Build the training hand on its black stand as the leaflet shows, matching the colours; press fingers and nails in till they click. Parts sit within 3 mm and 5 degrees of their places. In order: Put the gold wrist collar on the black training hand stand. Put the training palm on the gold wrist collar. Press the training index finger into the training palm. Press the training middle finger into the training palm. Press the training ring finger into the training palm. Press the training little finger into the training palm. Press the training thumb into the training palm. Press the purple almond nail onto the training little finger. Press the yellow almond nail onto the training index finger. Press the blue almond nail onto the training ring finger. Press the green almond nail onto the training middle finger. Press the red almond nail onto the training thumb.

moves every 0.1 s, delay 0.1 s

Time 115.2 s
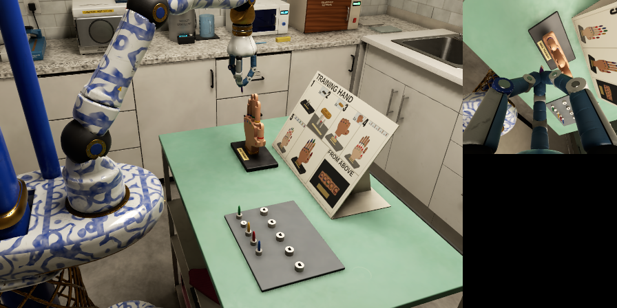C531 R509612553500600500573500431000t500494646i507504646m495503647e452547495

R506512506
R502514501
R501510499
hold
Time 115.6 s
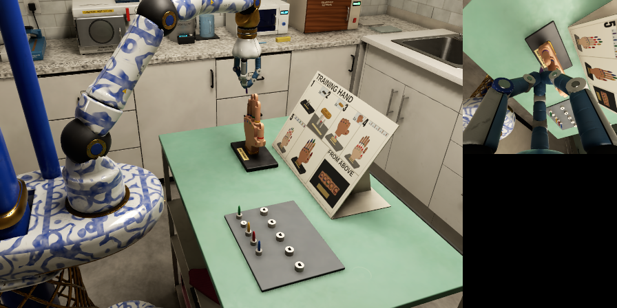C531 R512616557500600500573500432000t500494646i507504646m495503647e455551498

hold
hold
R500503498e503500496
R500506496500501500500
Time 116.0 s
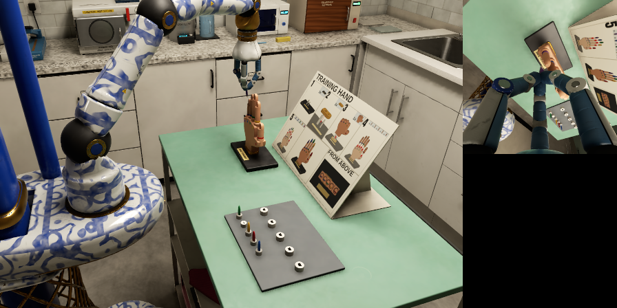C531 R512617557501600500573500432000t500494646i507504646m495503647e456550497

R502508496
R503507499i492495495
R504507501
R504506501
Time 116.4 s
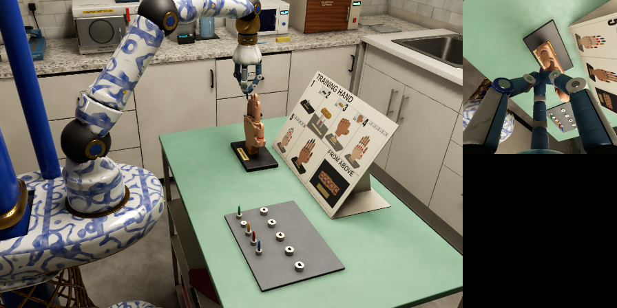C531 R513621556500600500572500431000t500494646i507504646m495503647e457551497

R502505500
R501504500
R500503500
R500502499
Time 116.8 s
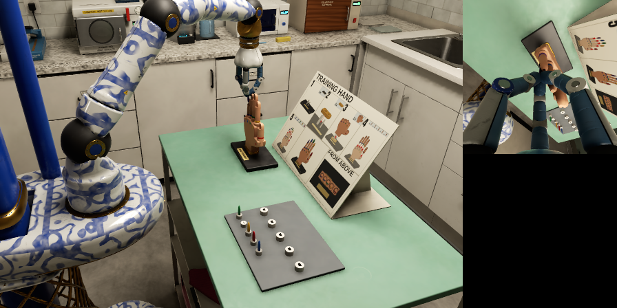C531 R514623556500600500572500431000t500494646i507504646m495503647e457552497

R500502499
R501503499
hold
hold
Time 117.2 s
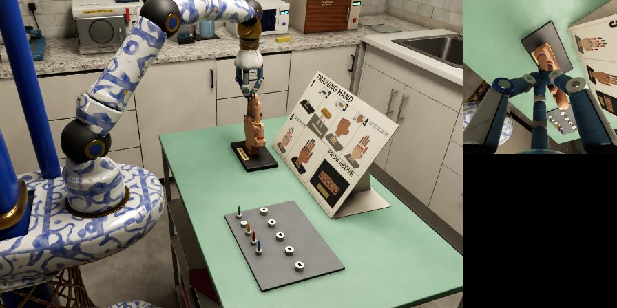C531 R514624556500600500572500431000t500494646i507504646m495503647e457552497

hold
R500503502t500509496i489493493m512494493
R500506503t500510495i487492492m513494492
R500507502i487492491
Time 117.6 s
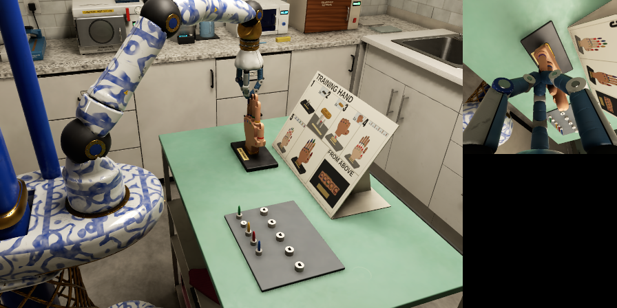C531 R514625556500600500572500431000t500494646i507503646m495502646e458552498

R500508501
R501510501
R501511501
R501511500t500509495i487493492m513493491
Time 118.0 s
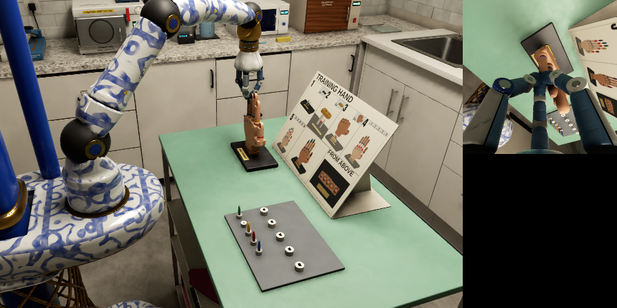C531 R514625557501600501572500431000t500495646i507504646m496502646e458552498

R501510500499500501500
R501510500
hold
R501509499
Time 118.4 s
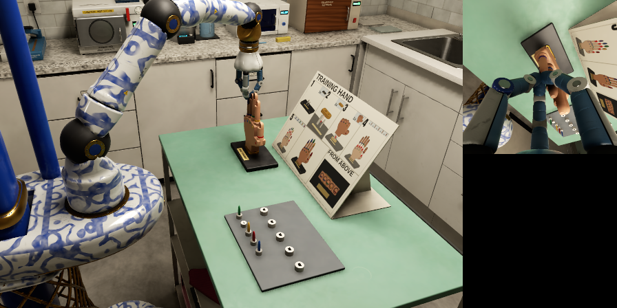C531 R514626557501600501572500431000t500495645i508504645m496502645e458552498

R501505499
R501500499
R501497499
R501495499
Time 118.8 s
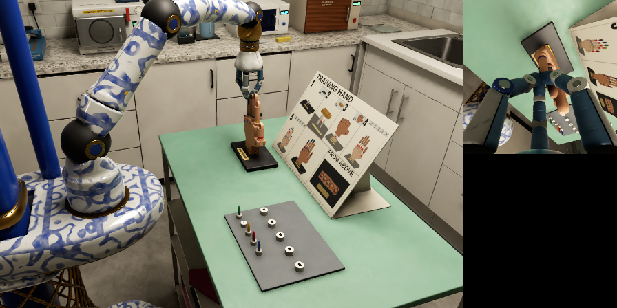C531 R514625557500600500572500431000t500495646i508504646m496502646e458552498

R500495499
R500496500
Ri486492492
hold
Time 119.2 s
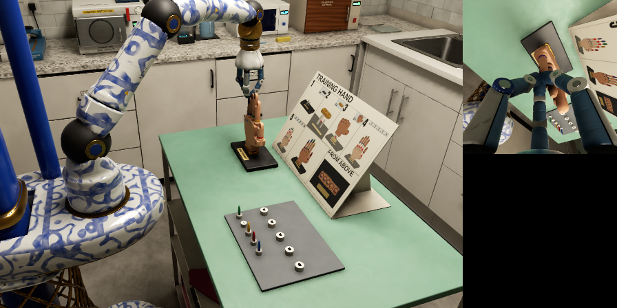C531 R514624556500600500572500431000t500495646i508504646m496502646e458552498

hold
R499501500t500507496i489494494m510495494
R500503500t500502499i496498498m503498498
R500502500t500499500i501500500m499500500
Rt500499500i501501500m499501500
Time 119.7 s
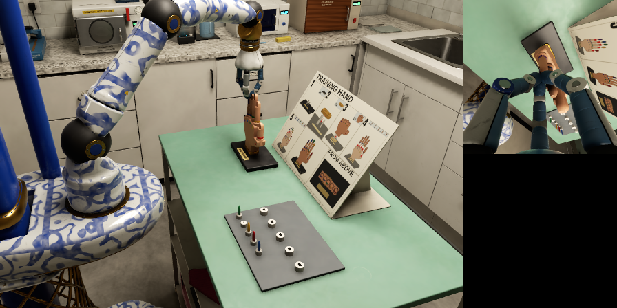C531 R514625557500600500572500431000t500494646i508504647m495502646e458552498

Rt500499499i502501499m499501499
R500499499t500498499i502501499m498501499
R500491499t500494500i505503500m495504500
R499482499t500493501m494504501
